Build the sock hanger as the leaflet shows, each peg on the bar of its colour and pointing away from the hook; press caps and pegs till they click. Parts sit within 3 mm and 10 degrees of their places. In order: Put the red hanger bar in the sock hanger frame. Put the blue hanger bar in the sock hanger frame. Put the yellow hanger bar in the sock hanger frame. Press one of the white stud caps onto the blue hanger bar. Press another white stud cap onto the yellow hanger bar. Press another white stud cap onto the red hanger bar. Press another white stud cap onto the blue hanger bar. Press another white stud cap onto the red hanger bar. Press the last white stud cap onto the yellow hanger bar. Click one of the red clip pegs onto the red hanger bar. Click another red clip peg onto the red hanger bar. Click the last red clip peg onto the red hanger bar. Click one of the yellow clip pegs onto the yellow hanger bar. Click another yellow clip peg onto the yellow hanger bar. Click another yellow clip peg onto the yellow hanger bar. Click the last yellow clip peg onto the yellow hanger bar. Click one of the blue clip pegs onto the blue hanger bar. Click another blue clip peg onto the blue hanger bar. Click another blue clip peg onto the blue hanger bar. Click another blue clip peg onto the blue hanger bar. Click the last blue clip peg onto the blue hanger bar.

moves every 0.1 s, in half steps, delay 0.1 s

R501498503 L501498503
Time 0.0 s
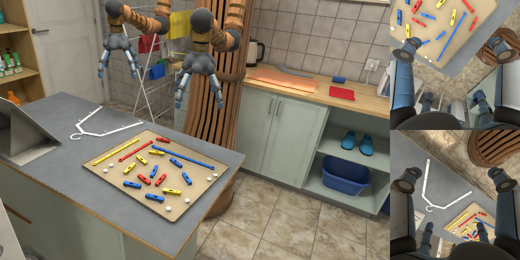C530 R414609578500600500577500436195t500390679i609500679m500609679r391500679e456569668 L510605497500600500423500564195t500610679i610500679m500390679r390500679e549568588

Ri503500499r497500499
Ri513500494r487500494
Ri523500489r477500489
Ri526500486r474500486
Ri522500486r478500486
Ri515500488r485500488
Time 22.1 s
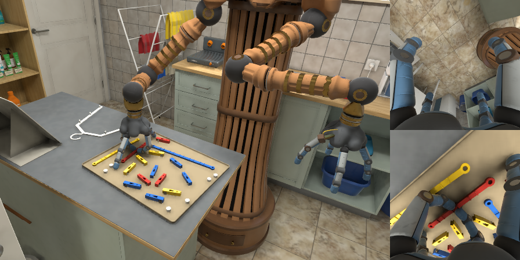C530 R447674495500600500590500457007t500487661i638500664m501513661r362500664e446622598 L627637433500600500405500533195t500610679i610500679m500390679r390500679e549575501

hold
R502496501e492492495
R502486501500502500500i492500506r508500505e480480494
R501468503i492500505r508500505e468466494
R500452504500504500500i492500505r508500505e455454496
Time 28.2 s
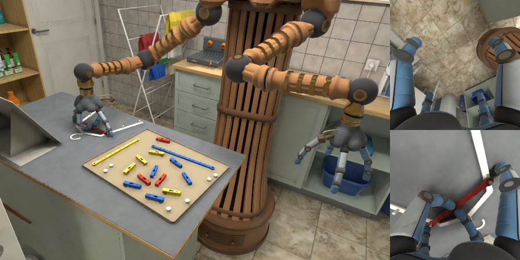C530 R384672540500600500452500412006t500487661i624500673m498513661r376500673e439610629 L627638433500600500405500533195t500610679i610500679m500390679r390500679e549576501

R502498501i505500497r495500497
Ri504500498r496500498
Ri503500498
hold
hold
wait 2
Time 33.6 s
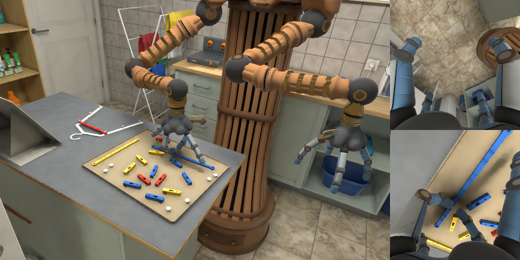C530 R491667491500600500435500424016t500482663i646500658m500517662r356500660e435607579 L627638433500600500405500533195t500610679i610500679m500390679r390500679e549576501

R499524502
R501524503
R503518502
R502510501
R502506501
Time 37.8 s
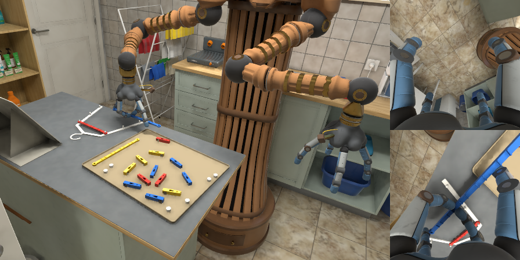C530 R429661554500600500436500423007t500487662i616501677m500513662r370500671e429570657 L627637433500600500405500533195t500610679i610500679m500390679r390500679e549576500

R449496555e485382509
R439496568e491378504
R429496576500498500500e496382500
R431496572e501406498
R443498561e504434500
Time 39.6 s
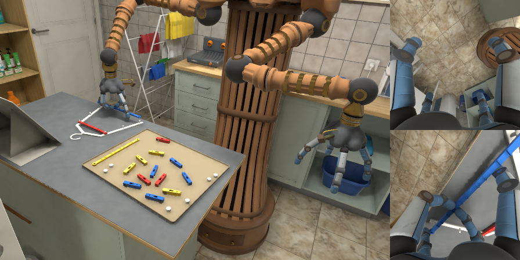C530 R401666582500600500436500423007t500487662i616501677m500513662r370500671e426529660 L627638433500600500405500533195t500610679i610500679m500390679r390500679e549576500

R503520502500498500500
R503516502
R503508499
R503506499
R503504502
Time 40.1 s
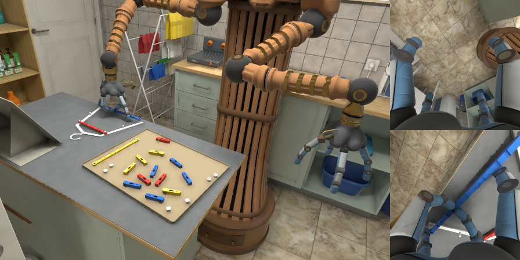C530 R401669582500600500437500422007t500487662i616501677m500513662r370500671e426532659 L627638433500600500405500533195t500610679i610500679m500390679r390500679e549576500

R503500502
hold
hold
R502500501t500505496m500492495
R502502501t500504497m500494496
R502506501t500503498m500496497
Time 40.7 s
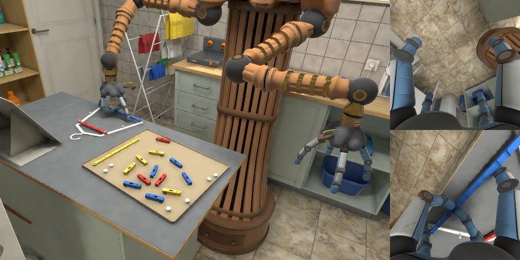C530 R401671582500600500437500422007t500487662i615501677m500513662r370500671e426533659 L627638433500600500405500533195t500610679i610500679m500390679r390500679e549576500

R503508502i501499500m501497498
R503508502t500502498i504499498r499500499
R503506502i506499497m501498498r497500498
Rt500502499i508500496r496500497
Ri508500496m500498499r495500496
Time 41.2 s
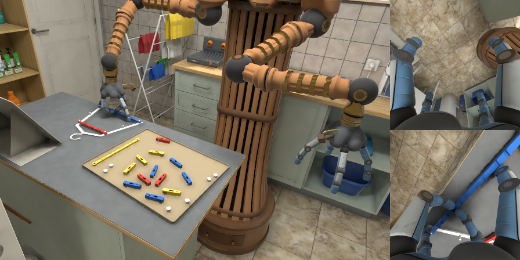C530 R401672582500600500437500422008t500486662i620500675m500514662r369500670e425535659 L627638433500600500405500533195t500610679i610500679m500390679r390500679e549576500

Rt500501499i507500496r495500496
Ri506500497
R502498501500500500500i505500497r494500496
Ri504500498
hold
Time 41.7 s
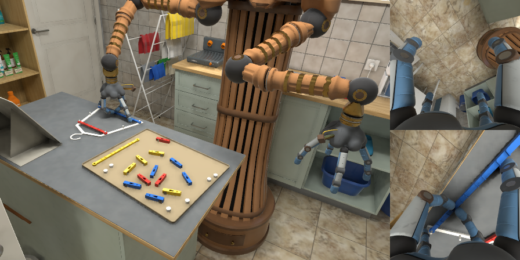C530 R401672582499600501437500422007t500486662i630500669m500513662r365500667e425535658 L627638433500600500405500533195t500610679i610500679m500390679r390500679e549576500

R503498502
hold
Rm500499500
Rt500499500m500501500r501500501
hold
Rt500497500m500502500
Rt500497500i501500500m500503500r500500499
Ri507500495m500504500r495500496
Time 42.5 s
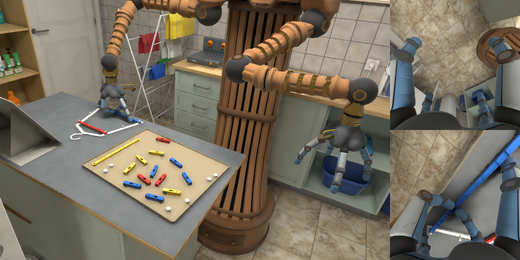C530 R401672582500600501437500422010t500485662i632500668m500515662r363500665e425535659 L627638433500600500405500533195t500610679i610500679m500390679r390500679e549576500

Rt500498501i510500492
Ri505500495m500502501r495500496
Ri505500495r495500495
R502496501498500499500i505500496r495500495
R503480499
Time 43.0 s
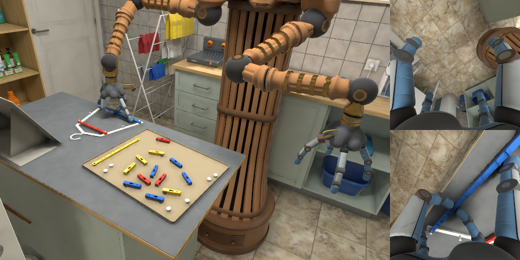C530 R401672582500600501437500422016t500482663i636500666m500518663r359500662e425535659 L627638433500600500405500533195t500610679i610500679m500390679r390500679e549576500

R504460498500502500500
R507448488500508500500i505500496r498500499
R513448472500514500500i505500496
R516466451500522500500i505500496e482488468
R521486433500532500500
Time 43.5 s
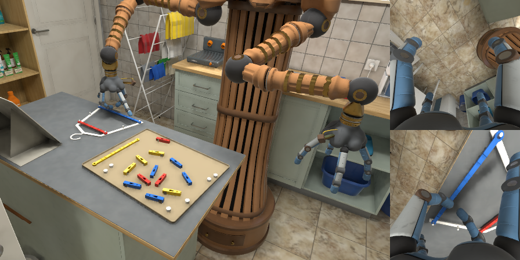C530 R403662578500600500431500428017t500482663i643500660m500518663r354500657e426529659 L627638433500600500405500533195t500610679i610500679m500390679r390500679e549576500

R526498413500542500500
R530500399500548500500e463536427
R536498390500554500500e461534415
R537496384500556500500e464538407
R538498382499556502500e468540404
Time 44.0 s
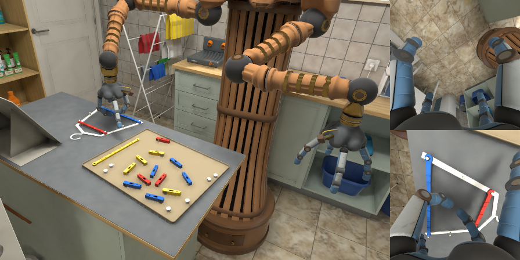C530 R410661551500600501406501465017t500482663i646500658m500518663r354500658e417535642 L627637433500600500405500533195t500610679i610500679m500390679r390500679e549576500

R538498382499558502500e474544401
R538496382497558501500e480542400
R537498384497556501500e485540399
R536498386499554502500e490536395
R536496390499554502500e497536392
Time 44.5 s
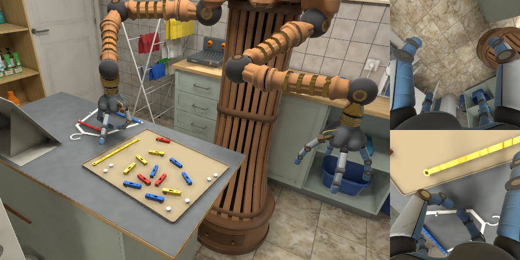C530 R420661518500600500402500519017t500482663i646500658m500518663r354500658e410545615 L627638433500600500405500533195t500610679i610500679m500390679r390500679e549576501

R533498402498548499500e502532407
R528498418497540501500e505524421
R520504442499530502500
R515510460499520502500
R508516479497510501500
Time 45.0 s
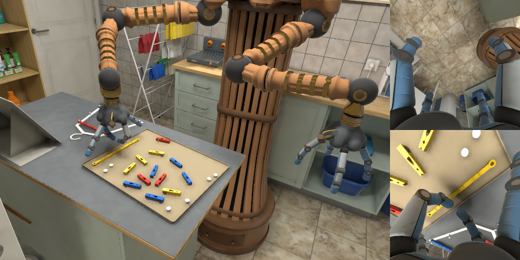C530 R426662495500600501417500555017t500482663i646500658m500518663r354500658e411552592 L627638433500600500405500533195t500610679i610500679m500390679r390500679e549576501

R505518492497504501500
R503516499
R502510501
R502504501
hold
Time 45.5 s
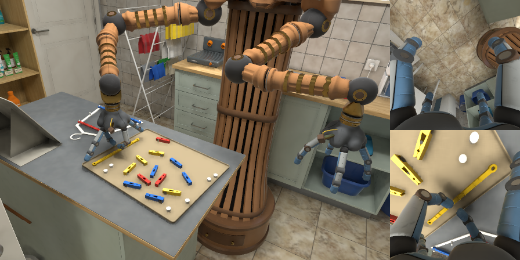C530 R427667493500600500419500558017t500482663i646500658m500518663r354500658e411556589 L627638433500600500405500533195t500610679i610500679m500390679r390500679e549576501

hold
R503498502
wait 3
Rt500494500m500505500
Rt500489500m500511500
Rt500485501m500516501
Rt500486506m500518509
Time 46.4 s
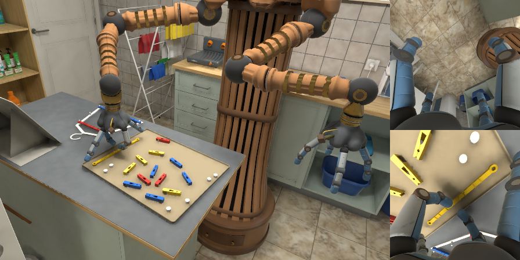C530 R427667493500600500418500558026t500477663i646500658m500522663r354500658e411557589 L627638433500600500405500533195t500610679i610500679m500390679r390500679e549576501

Rt500483516m500515514
Rt500486514m500511511
Rm500509508
Rt500496502
Rt500497500
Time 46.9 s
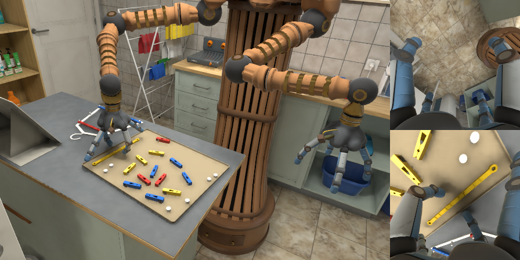C530 R427667493500600500418500558071t500454679i646500658m500544677r354500658e411557589 L627638433500600500405500533195t500610679i610500679m500390679r390500679e549576501

Rt500499500
R501496503
hold
R497496505
R494494506
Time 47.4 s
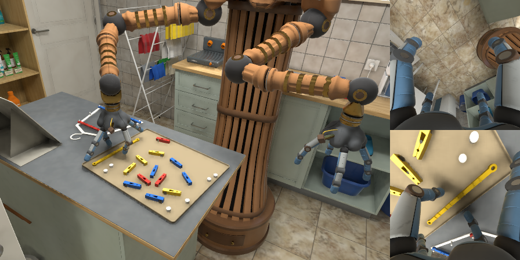C530 R426667493500600500419500558076t500452679i646500658m500548679r354500658e411557589 L627638433500600500405500533195t500610679i610500679m500390679r390500679e549576501

R492492509
R491492511
R488490511e499494502
R488490511e498488503
R487492513
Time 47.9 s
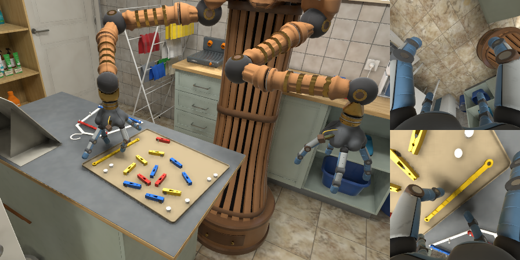C530 R423665495500600500418500558076t500452679i646500658m500548679r354500658e411555592 L627638433500600500405500533195t500610679i610500679m500390679r390500679e549576501

R487494513
R487496513
R488496511
R488498511
R485498512
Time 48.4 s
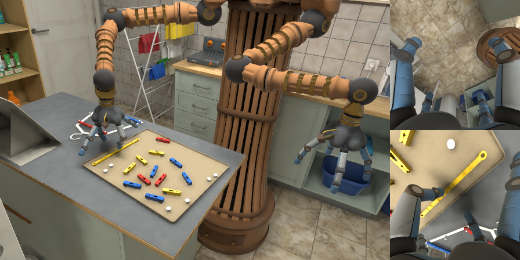C530 R419664498500600500418500558076t500452679i646500658m500548679r354500658e411554595 L627638433500600500405500533195t500610679i610500679m500390679r390500679e549576501

R485498512
R488496511
R491498511
R492498509
R493498507
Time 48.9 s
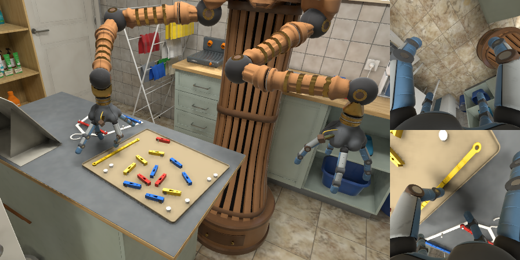C530 R415664501500600500418500558076t500452679i646500658m500548679r354500658e410554598 L627638433500600500405500533195t500610679i610500679m500390679r390500679e549576500

R497498505
R500498504
hold
R502500501
R502506501
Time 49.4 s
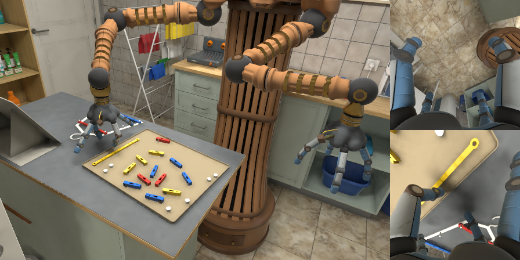C530 R414664502500600500418500558076t500452679i646500658m500548679r354500658e410554599 L627638433500600500405500533195t500610679i610500679m500390679r390500679e549576500

R503510502
R503512502e501506487
R502512501
R502510501
R503508502
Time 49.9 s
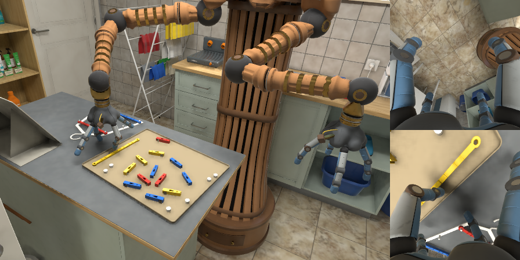C530 R414668502500600500419500558076t500452679i646500658m500548679r354500658e411555598 L627638433500600500405500533195t500610679i610500679m500390679r390500679e549576501

R503504502
hold
R502498501
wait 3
R504498500
R506498499
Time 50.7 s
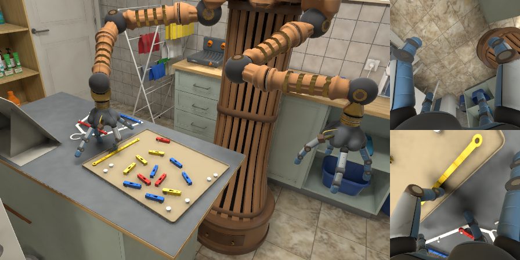C530 R414669502500600500418500558076t500452679i646500658m500548679r354500658e411556598 L627638433500600500405500533195t500610679i610500679m500390679r390500679e549576501

R508498498
R509498496
R512496496
R513496494
R514498492
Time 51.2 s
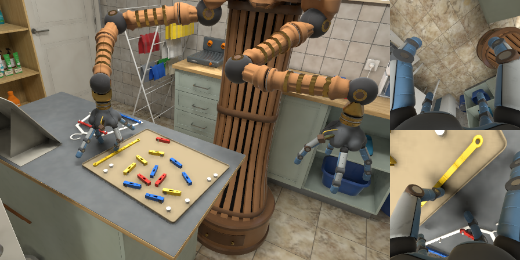C530 R415669501500600500419500558076t500452679i646500658m500548679r354500658e411557597 L627638433500600500405500533195t500610679i610500679m500390679r390500679e549576501

R514498492
R513498494
R511498497
R508498498
hold
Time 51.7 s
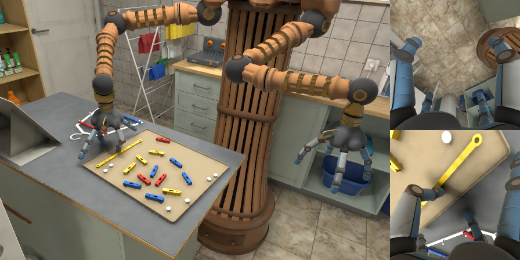C530 R418669499500600500419500558076t500452679i646500658m500548679r354500658e411557595 L627638433500600500405500533195t500610679i610500679m500390679r390500679e549576501

R504498500
hold
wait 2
R501492503
R500484504t500503498m500497498
R501474503t500509491m500491491e498484492
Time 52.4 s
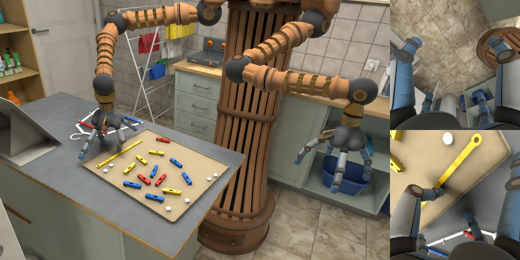C530 R418669499500600500418500558076t500452679i646500658m500548679r354500658e411557595 L627638433500600500405500533195t500610679i610500679m500390679r390500679e549576501

R502468501t500512486m500488486
R508466498500498500500t500512487m500488487
R517470496500496500500t500511492m500489492
R523480493500492500500m500489497
R526492493500492500500m500490499
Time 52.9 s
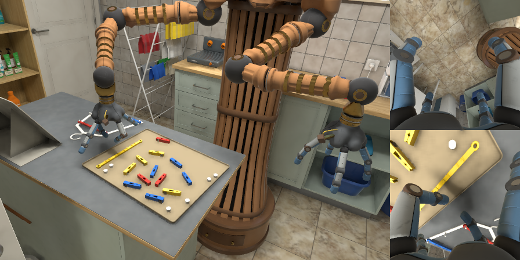C530 R420661498500600500417500556041t500470663i646500658m500531664r354500658e410552596 L627638433500600500405500533195t500610679i610500679m500390679r390500679e549576501

R527496491500492500500t500502500m500489500
R529498492500492500500t500502500m500494499e501496475
R529498492500490500500t500503500m500495499e501496475
R529496492500490500500t500504500
R530496490500492500500t500505500
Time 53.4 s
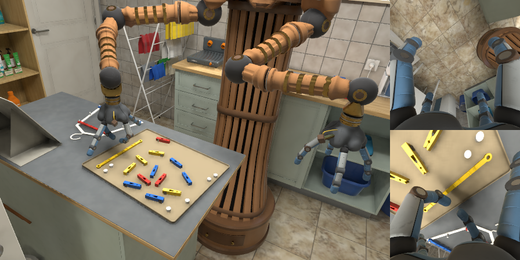C530 R427661496500600500413500548025t500474663i646500658m500519663r354500658e410551592 L627638433500600500405500533195t500610679i610500679m500390679r390500679e549576501

R527500491500492500500t500505500
R523506493500492500500t500505500
R519512496500494500500t500502498i498500501m500496498r501500501
R513516499t500502500i500500499m500500501r500501500
R504518500i501500499
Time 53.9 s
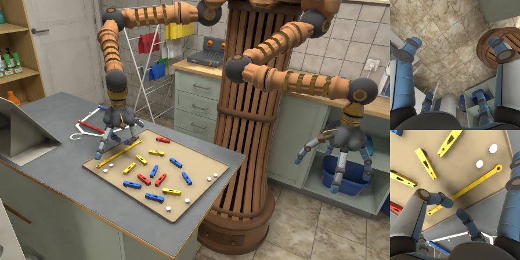C530 R433663493500600500410500543016t500481662i644500659m500517662r354500658e411553588 L627638433500600500405500533195t500610679i610500679m500390679r390500679e549576501

R502514501
R503510499r499500499
hold
R503500502
hold
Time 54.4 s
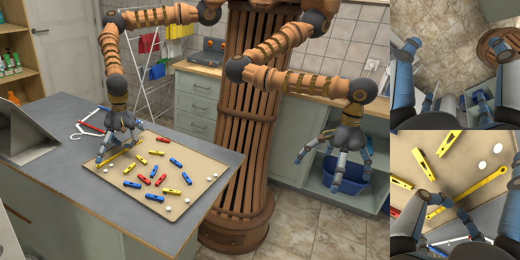C530 R433666493500600500410500543016t500482663i646500657m500518663r355500659e411556588 L627638433500600500405500533195t500610679i610500679m500390679r390500679e549576501

hold
hold
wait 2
R503510499500498500500
R504522498500494500500e504512486
R504526500e505516484
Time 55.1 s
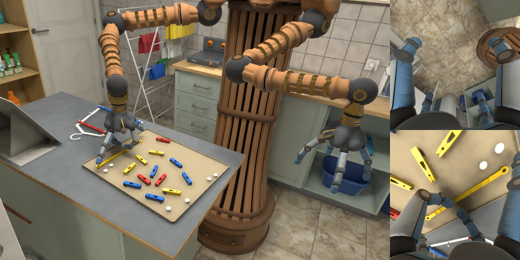C530 R433668493500600500409500542016t500482663i646500657m500518663r355500659e412556587 L627638433500600500405500533195t500610679i610500679m500390679r390500679e549576501

R503524502e505516489
R503518502
R502510501
R502504501
R503502502
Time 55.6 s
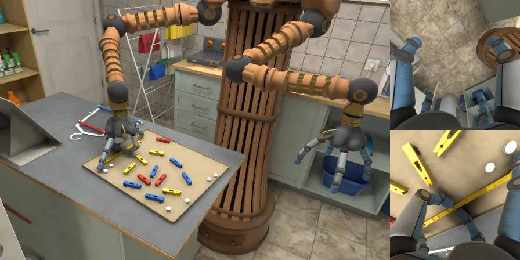C530 R433674493500600500409500540016t500482663i646500657m500518663r355500659e412559586 L627638433500600500405500533195t500610679i610500679m500390679r390500679e549576501

hold
Rt500505500m500495500
R502498501
Rt500505500m499495500
Rt500501499m500498499r499500499
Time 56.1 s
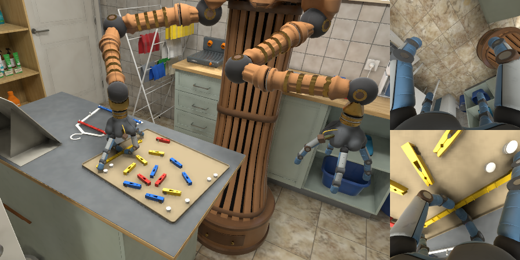C530 R433674493500600500409500540009t500486663i646500657m500515663r355500659e412560586 L627638433500600500405500533195t500610679i610500679m500390679r390500679e549576501

Rt500503496i496500504m500494495r501500501
Rt500506494i493500506m500490491r505500504
Rt500507494i493500506m500489491r509500507
Rt500507496i492500506m500490493r509500507
Ri492500506r508500506
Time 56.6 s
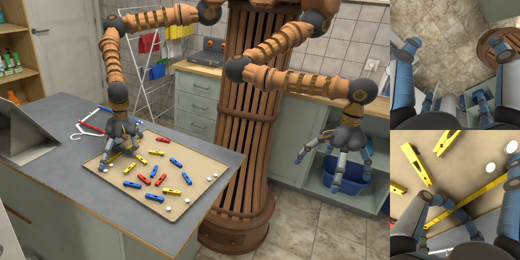C530 R433674493500600500409500540007t500486662i641500662m500513662r361500664e412560586 L627638433500600500405500533195t500610679i610500679m500390679r390500679e549576501

Ri492500506r508500506
Ri492500506r508500506
R502496501
R502492501i492500505r508500505
R502478504i492500505r505500504
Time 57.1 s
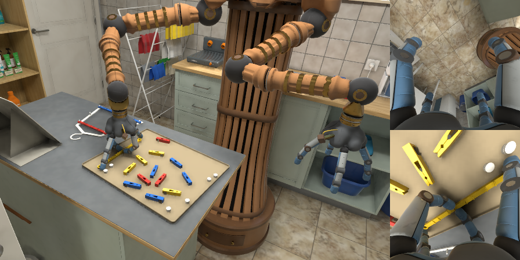C530 R433673493500600500409500540007t500487662i634500667m500514662r366500668e412559586 L627638433500600500405500533195t500610679i610500679m500390679r390500679e549576501

R502460504500498500500i492500505m501489492r505500503
R496448510500494500500i492500505r505500503e494468506
R491446522500486500500i492500505r504500502e492460521
R480458539500476500500r504500502
R471480557500464500500r504500502
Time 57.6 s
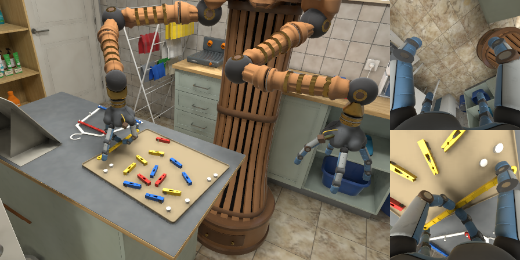C530 R431662496500600500406500533007t500487662i622499674m500514662r375500673e411552590 L627638433500600500405500533195t500610679i610500679m500390679r390500679e549576501

R461494574500452500500i499501500r504500502
R451498590500442500500r504500502e497472576
R445498600500436500500e501466578
R442498608502432501500i497500501r504499502e505468586
R442496608502432501500e510470586
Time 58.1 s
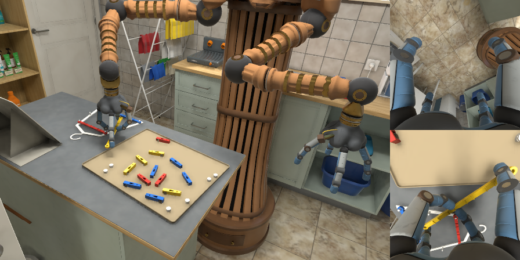C530 R418661520500600499402500481007t500487662i620500675m500514662r379501675e410544610 L627638433500600500405500533195t500610679i610500679m500390679r390500679e549576501

R441496605500432500500i496500502e514470580
R444500604501434498500
R444498602503436499500
R448498595502438501500
R455498583502446501500e518480551
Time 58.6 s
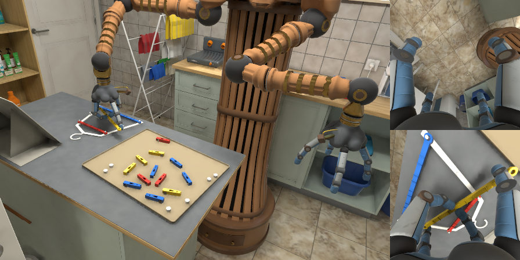C530 R402661548500600500433500426007t500487662i616500677m500514662r380500676e415536635 L627638433500600500405500533195t500610679i610500679m500390679r390500679e549576500

R466500566502458501500e514490535
R477506545502472501500e507498519
R486516529500482500500
R493520515
R500520507502498501500
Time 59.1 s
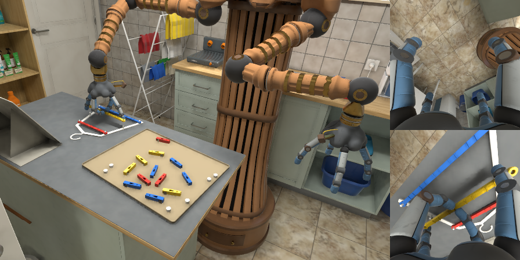C530 R394664562500600500459500409007t500487662i616500677m500514662r380500676e418534645 L627638433500600500405500533195t500610679i610500679m500390679r390500679e549576500

R502512501
R503508499
hold
hold
hold
hold
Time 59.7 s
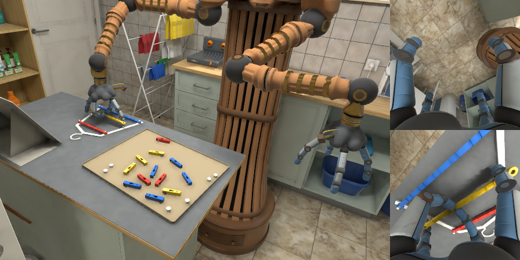C530 R394667562500600501459501409007t500487662i616500677m500514662r380500676e418536644 L627638433500600500405500533195t500610679i610500679m500390679r390500679e549576500

R502496501498498499500
hold
R503498502
hold
hold
R497500498
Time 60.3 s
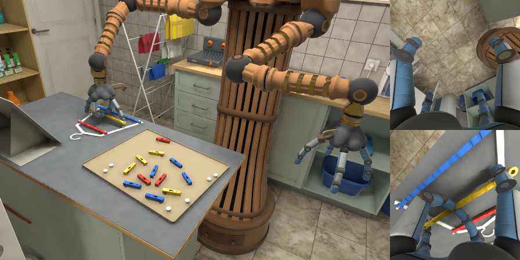C530 R394667562501600500460500409007t500487662i616500677m500514662r380500676e418537645 L627638433500600500405500533195t500610679i610500679m500390679r390500679e549576500

R494502494
R498504496
R501506498
R503510499
R503510502
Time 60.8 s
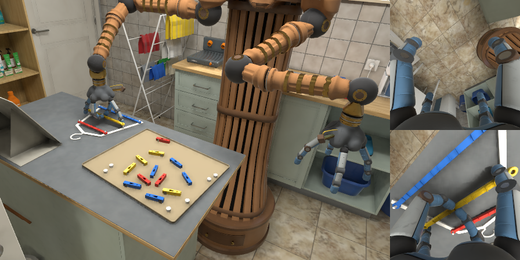C530 R393669561501600500460500408007t500487662i616500677m500514662r380500676e418538644 L627638433500600500405500533195t500610679i610500679m500390679r390500679e549576500

R503506502
R503504502
hold
R502498501
hold
